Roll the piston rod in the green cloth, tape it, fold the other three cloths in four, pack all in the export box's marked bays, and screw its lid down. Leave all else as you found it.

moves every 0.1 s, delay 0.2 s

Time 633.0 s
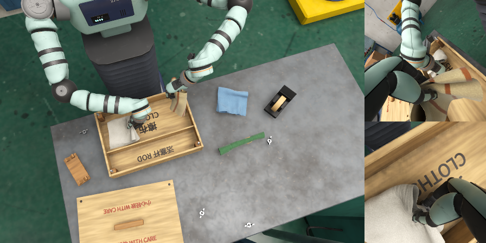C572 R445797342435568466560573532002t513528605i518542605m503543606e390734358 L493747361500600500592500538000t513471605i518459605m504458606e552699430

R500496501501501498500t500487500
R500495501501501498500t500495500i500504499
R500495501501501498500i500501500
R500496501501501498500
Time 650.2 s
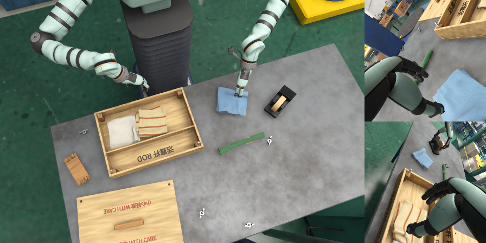C572 R457753372491600500599509489050t513508605i517571605m504570605e371721401 L564770380500600500515500599054t512494605i517427605m503427605e598705466

hold
hold
hold
hold
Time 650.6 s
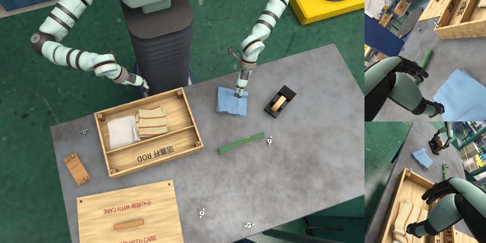C572 R455754371492600501599508489050t513508605i517571605m504570605e371721401 L562770379500600500515500599054t512494605i517427605m503427605e598705466

hold
hold
hold
hold
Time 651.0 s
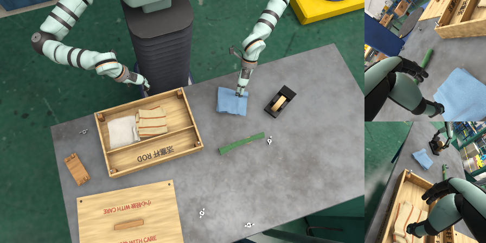C572 R456753372491600500599509489050t513508605i517571605m504570605e371721401 L563770380500600500515500599054t512494605i517427605m503427605e599705466

L499505501
L499513501
L499521501
L499527500
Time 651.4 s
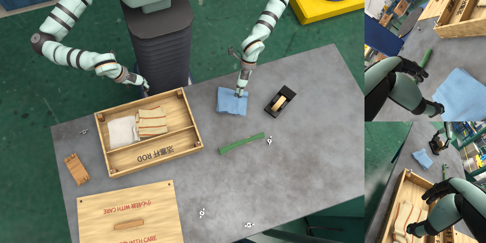C572 R455753372491600500599509489050t513508605i517571605m504570605e371721401 L562773379500600500515500599054t512494605i517427605m503427605e598707466

L498530500
L498530500
L498530500
L498529500
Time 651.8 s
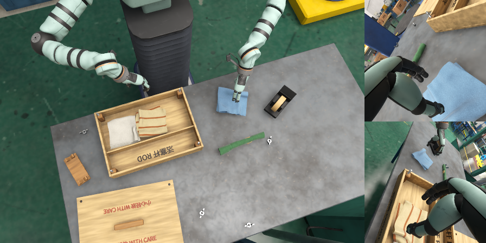C572 R456753372491600500599509489050t513508605i517571605m504570605e371721401 L562786379500600501515500599054t512494605i517427605m503427605e596715464

L499529500
L499529501500501500500
L499521501
L500512501
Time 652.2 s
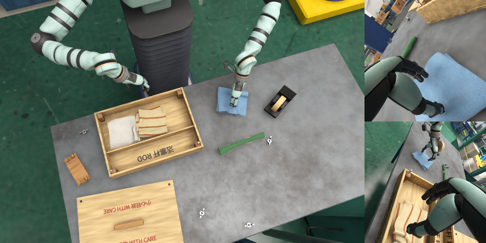C572 R455753372491600500599509489050t513508605i517571605m504570605e371721401 L561800379500600501515499599054t512494605i517427605m503427605e593724462

L499505501
hold
hold
Li501500500m500500501
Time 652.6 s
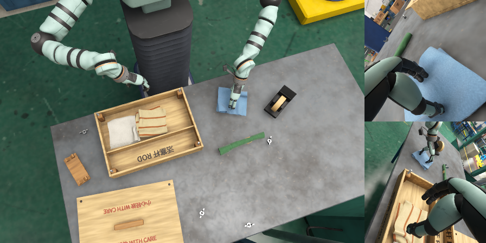C572 R455753372491600500599509489050t513508605i517571605m504570605e371721401 L561803379500600500516500599055t512494605i517427605m503427605e592726462

L500501502t501500500
L499501504500498500500
L499501507500495500500m501500501
L498501510501493500500
L497501513501492500500
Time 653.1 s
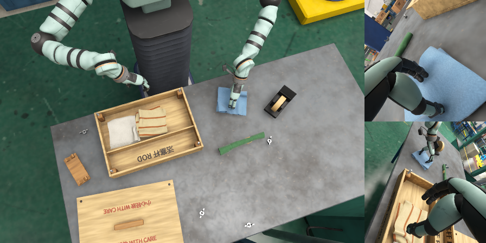C572 R455753372491600501599509489050t513508605i517571605m504570605e371721401 L561803380500600499512501599055t512494605i518427605m503426605e593727463

L496501514500491500500
L497501514500490500500
L497501514501490500500m500502500
L497501514501491500500t501501500
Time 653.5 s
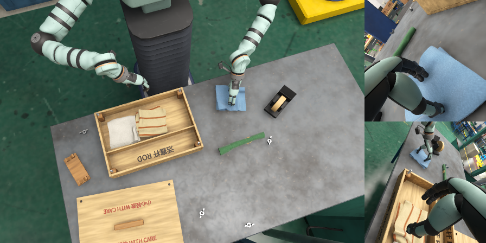C572 R455753372491600500599509489050t513508605i517571605m504570605e371721401 L560803384500600499499501600055t513494605i518427605m504426606e594730468

L496501515501491500500
L496501515501491500500m499502500
L496501514501491500500
L497501514501491500500i499500500e500504504
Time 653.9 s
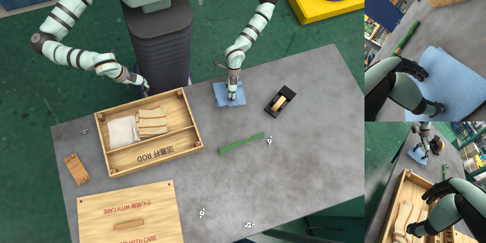C572 R455753372491600500599509489050t513508605i517571605m504570605e371721401 L558803390500600500485500599055t513494605i518427605m504426605e594733472

L497501514500491500500m500502500
L497501514500492500500
L497501511501494500500
L498501507501496500500t500501499m500502500
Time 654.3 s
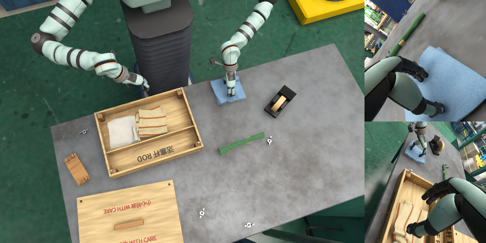C572 R455753372491600500599509489050t513508605i517571605m504570605e371721401 L556803395500600499473501596055t513494605i517427605m503427605e594735474

hold
L500500503500499500500
Lt499501500
Lm500502501
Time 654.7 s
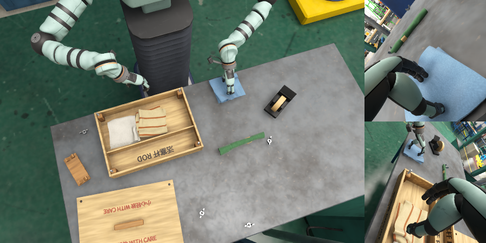C572 R455753372491600500599509489050t513508605i517571605m504570605e371721401 L556803396500600500469501595055t513495604i517427605m503427605e594736475

Lt499501501i501500500
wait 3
L500501503
L499501505
L498501508501500501500m500501500
L498501510i500499500
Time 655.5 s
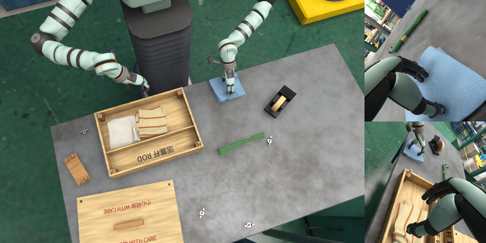C572 R455753372491600500599509489050t513508605i517571605m504570605e371721401 L556803397501600499469501595055t513495605i518427605m503427606e594737475

L498501510
L498501510t500499500
L497500510503500501500
L497500510504500501500i499500500
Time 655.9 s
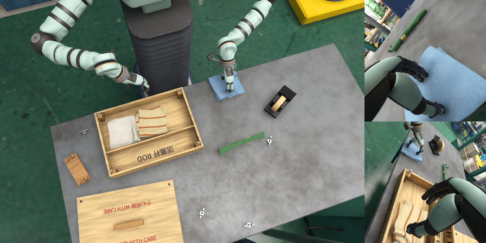C572 R455753372491600500599509489050t513508605i517571605m504570605e371721401 L555803400500600500469500595055t512495605i518427605m503427605e594737477

L498499509505500502500
L498499509507500502500
L498499507506500501500
L499500505504500501500
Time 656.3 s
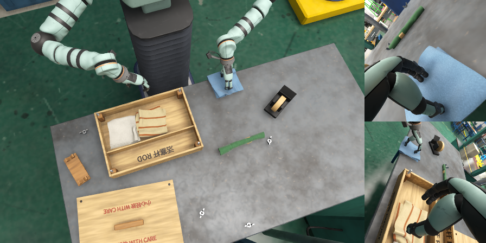C572 R455753372491600500599509489050t513508605i517571605m504570605e371721401 L554802404498600505469495595055t513494605i517427605m503427605e595735477

Lm501501500
hold
hold
Li501501501
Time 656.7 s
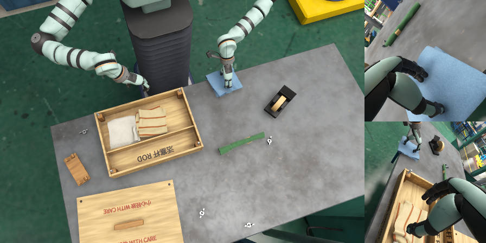C572 R455753372491600500599509489050t513508605i517571605m504570605e371721401 L553802405497600509469491595055t513494605i517426605m504427605e595735477

hold
L500497503t500506500i501495501m500494501
L499490504499500500500i500494500m500493501
L497488507494500498500i500494499m500494500
L495492513489500496500i500498499
L494497516486500495500i500500499e501509520
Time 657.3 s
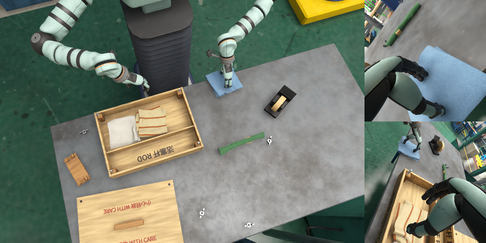C572 R456753371491600501599509489050t513508605i517571605m504570605e371721401 L553800406498600507469493595064t512499605i518422606m504422606e596734479

L494501517484500495500i500501500m499500500e498513522
L494503516484500495500
L495504513484500495500
L496505510484500495500
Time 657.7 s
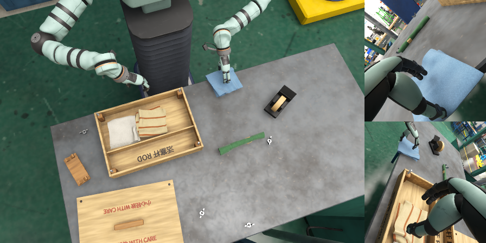C572 R455753372491600500599509489050t513508605i517571605m504570605e371721401 L550800412506598483469518593067t512500605i518421605m503421605e595740489

L497505507484500495500
L498504504483500495500
L499505503483500495500e491514511
L499505502484500495500e491513507
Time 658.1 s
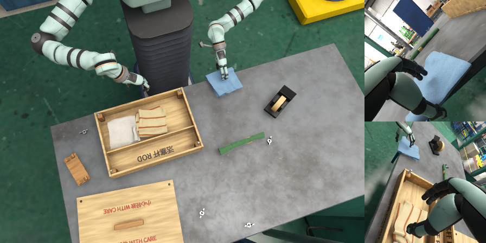C572 R455753372491600501599509489050t513508605i517571605m504570605e371721401 L549802414513592463471539587067t512500605i518421605m503421606e591747497

L499505501484500495500
L499505500484500495500
L500505500484500495500
L500505500484500495500
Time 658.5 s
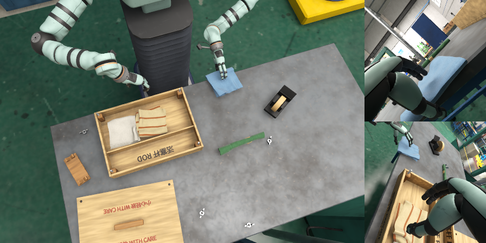C572 R455753372491600500599509489050t513508605i517571605m504570605e371721401 L549804414519579442475562575067t512500605i518421605m503421606e587753500

L499505500484500495500
L499505500484500495500e485514498
L500505500484500494500e485514496
L500504500486500495500
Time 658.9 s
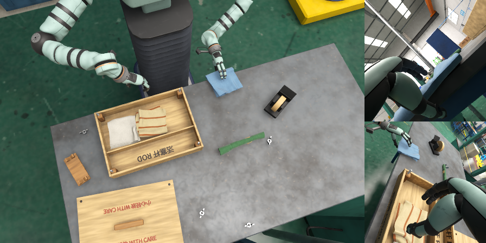C572 R455753372491600500599509489050t513508605i517571605m504570605e371721401 L549806413525561425481579558067t512500605i518421605m503421606e580760501

L500503500491500497500
L500501500495500499500
hold
hold
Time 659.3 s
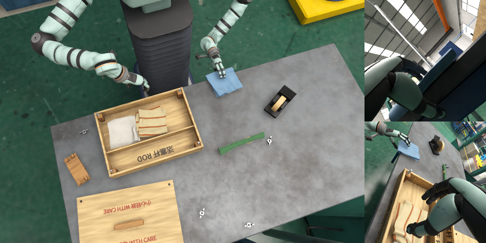C572 R455753372491600500599509489050t513508605i517571605m504570605e371721401 L549808412528544415486590542067t512500605i518421605m503421606e576764500

hold
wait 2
L501498501
hold
hold
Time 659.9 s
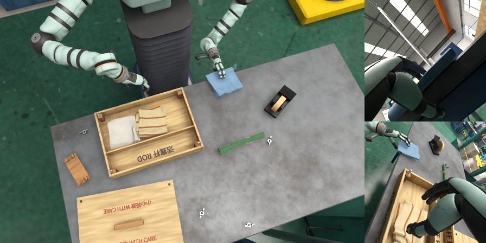C572 R455753372491600500599509489050t513508605i517571605m504570605e371721401 L549808412528544415486590542067t512500605i518421605m503421606e576764500

L500499501
hold
Lt500498500i500503500m500502500
L500498501t500496500i500505500m500505500
L500498502
L500497503t500496500i500505500m500505500
Lt500496500i500505500m500505500
L500497502t500496500i500505500m500505500
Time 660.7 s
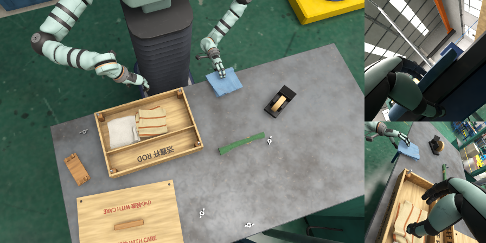C572 R455753372491600500599509489050t513508605i517571605m504570605e371721401 L549807413528544415486590542059t513497605i518426605m503425606e576764501

L500497502t500496500i500505500m500505500
L500497502t500496500i500505500m500505500
L499497502t500496500i500505500m500505500
L499497502t500496500i500505500m500505500
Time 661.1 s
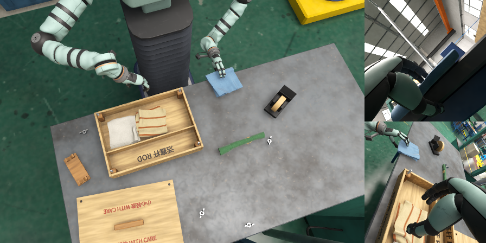C572 R455753372491600500599509489050t513508605i517571605m504570605e371721401 L549807413528544415486590542049t513493605i518431605m503431606e576763501

L500497502t500496500i500505500m500506500
L500497502t500496500i500505500m500506500
L500497502t500496500i500505500m500506500
L499497502t500495500i500505500m500506500
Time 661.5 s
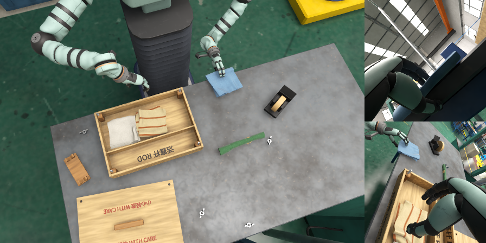C572 R455753372491600500599509489050t513508605i517571605m504570605e371721401 L549806414528544415486590542039t513488605i518437605m503437606e577763502

L499497502t500495500i500505500m500506500
L500497502t500495500i500505500m500506500
L500497502t500495500i500505500m500506500
L500497502t500495500i500506500m500506500
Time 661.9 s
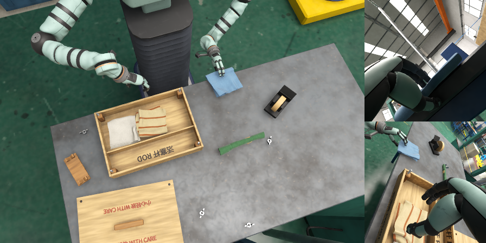C572 R455753372491600500599509489050t513508605i517571605m504570605e371721401 L549805414528544415486590542027t513483605i518443605m503444606e577763502

L500497502t500494500i500506500m500506500
L500497502t500494500i500506500m500506500
L499497502t500494500i500506500m500506500
L499497502t500494500i500506500m500506500
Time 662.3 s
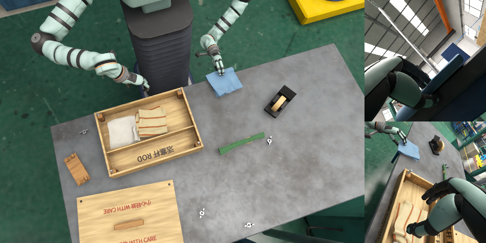C572 R455753372491600500599509489050t513508605i517571605m504570605e371721401 L549804415528544415486590542014t513478605i518450606m503451606e578762503

Lt500494500i500506500m500506500
L500498501t500494500i500506499m500507499
L500498501t500494499i500507498
Lt500492499
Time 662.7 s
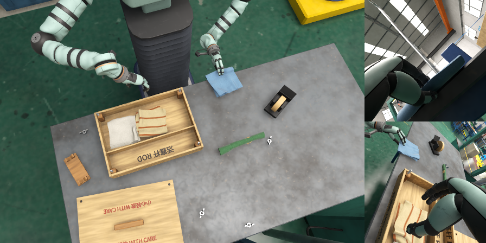C572 R455753372491600500599509489050t513508605i517571605m504570605e371721401 L549804415528544415486590542003t513472605i518456606m503457607e578762503

Lt500492498i499504499
Lt501485495i498508497m501507496
Lt502478491i498514494m502510494
Lt503476490i498515493m502511494
hold
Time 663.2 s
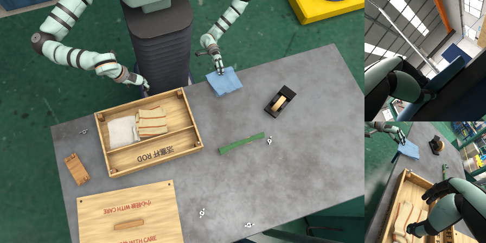C572 R455753372491600500599509489050t513508605i517571605m504570605e371721401 L549804415528544415486590542000t512471605i517458605m503458607e578762503

hold
hold
hold
hold
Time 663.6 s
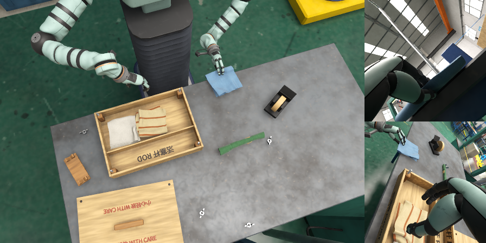C572 R455753372491600500599509489050t513508605i517571605m504570605e371721401 L549804415528544415486590542000t513470605i518458605m501458607e578762503

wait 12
L501492500503500501500
L501484498507500502500
L501476496510500503500
L502471494512500504500e520479496
L502469492512500504500e520478493
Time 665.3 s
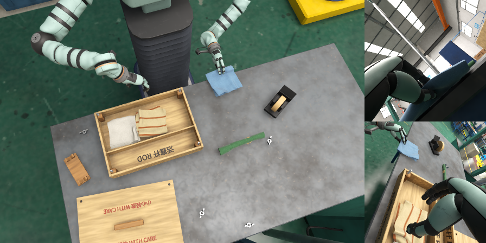C572 R455753372491600500599509489050t513508605i517571605m504570605e371721401 L549798414527553420483585550000t513470605i518458605m501459607e582758504

L502468490511500503500e516480492
L501469488509501503500e514482491
L501469488508502503500e513482489
L500470489507503502500e513481488
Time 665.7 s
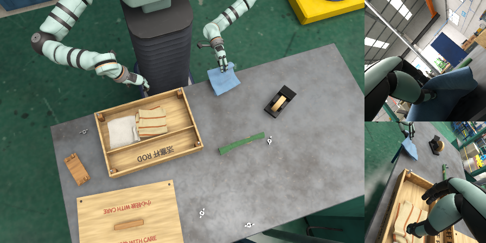C572 R455753372491600501599509489050t513508605i517571605m504570605e371721401 L550784409522569431479573565000t513470605i518458605m501459607e590749500

L499470488506505501500
L499470488506506501500
L498471489507508501500
L497475491508511501500
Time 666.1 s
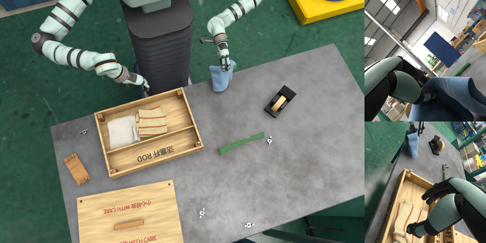C572 R455753372491600500599509489050t513508605i517571605m504570605e371721401 L550771404516576437483565574000t513470605i518458605m501459607e596740495

L497480493508513500500
L497483494508514500500
L496485496509514500500
L496486496509514500500
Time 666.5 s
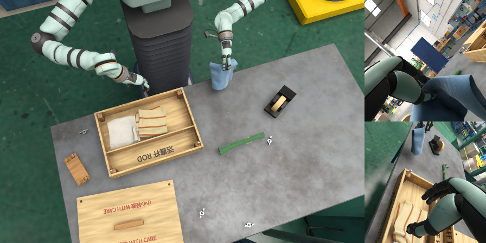C572 R456753372491600500599509489050t513508605i517571605m504570605e371721401 L548764401504584445499555584000t513470605i518458605m501459607e601725491

L496486496508514500500
L496487496508514499500
L496488497508515499500
L496488497508515498500
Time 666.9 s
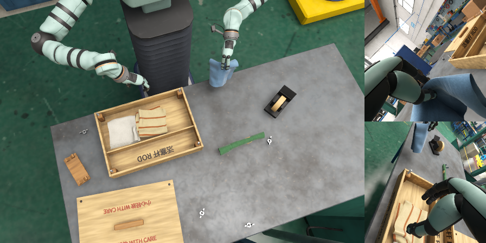C572 R456753372491600500599509489050t513508605i517571605m504570605e371721401 L546759399495589455515545588000t513470605i518458605m501459607e604711489

L497489497508514497500
L497491497507514496500
Re501500499 L497492497507515496500e495467484
L497493498507515496500
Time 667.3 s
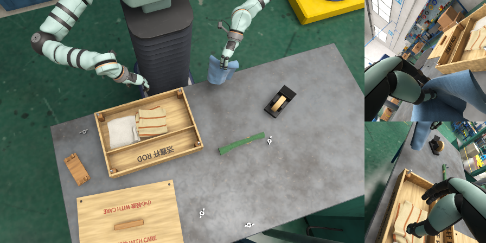C572 R456753372491600500599509489050t513508605i517571605m504570605e371721401 L545755398490594468536534587000t513470605i518458605m501459607e604698484

L497493498506515495500
L497493498506515494500
L498494498506514494500e484463477
L499494497506514494500e489479483
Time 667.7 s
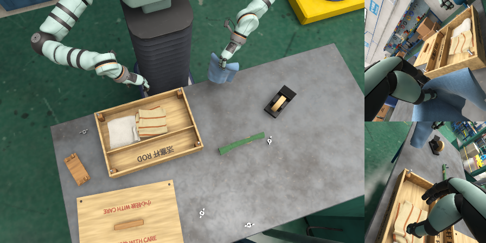C572 R456753372491600500599509489050t513508605i517571605m504570605e371721401 L544753397491597479557522579000t513470605i518458605m501459607e600682476

L498493498506514494500e496499489
L497494500506515495500e498508489
L497495500506515495500e498508488
L497494499506515495500e497507487
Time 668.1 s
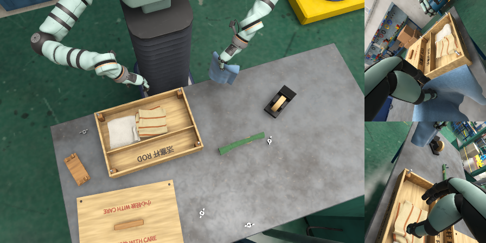C572 R455753372491600500599509489050t513508605i517571605m504570605e371721401 L543751395496599489574510566000t513471605i518458605m501459607e597678471

L496494498506515495500e495504485
L496494498506515495500
L497493499505514495500
L498495500504510496500
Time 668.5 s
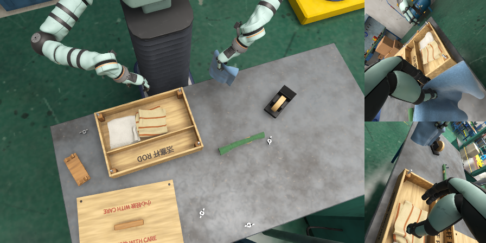C572 R456753372491600500599509489050t513508605i517571605m504570605e371721401 L542749395502600499588499548000t513471605i518458605m501459607e595680465

L499497500502506497500
L500498501501503499500
hold
hold
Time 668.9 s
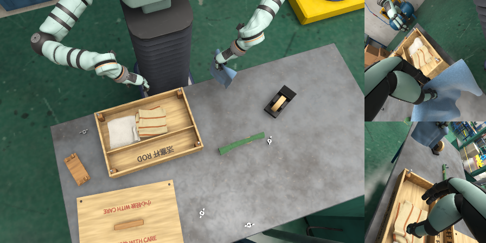C572 R455753372491600500599509489050t513508605i517571605m504570605e371721401 L542748394506600502592493538000t513471605i518458605m501459607e593680461

hold
hold
L499499501
hold
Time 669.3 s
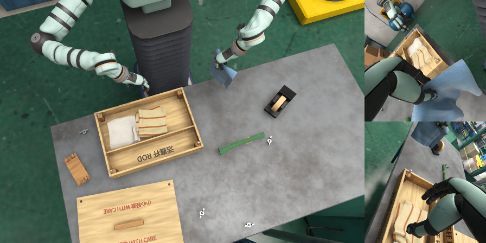C572 R455753372491600500599509489050t513508605i517571605m504570605e371721401 L542748394506600503592493538000t513471605i518458605m501459607e593680461

hold
B501496500
B505485500
B510472500
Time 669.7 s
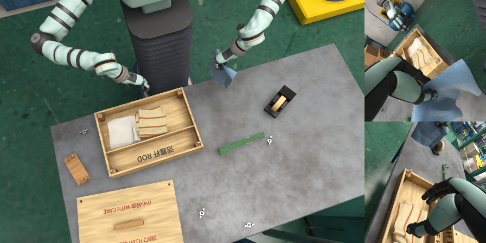C572 R455753372491600500599509489050t513508605i517571605m504570605e370721401 L542748394506600502592494538000t513471605i518458605m501459607e593681461

B514461500
B516452500
B518445500
B519443499
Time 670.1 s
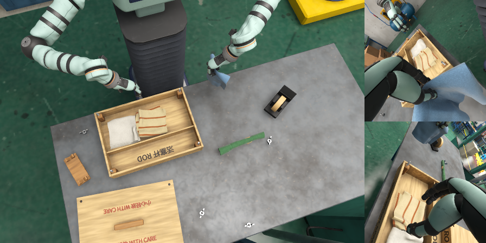C572 R442753361491600500599509489050t513508605i517571605m504570605e357721391 L528748384506600503592494538000t513471605i518458605m501459607e579680450

B519445499
B518449500
B515457500
B511467500
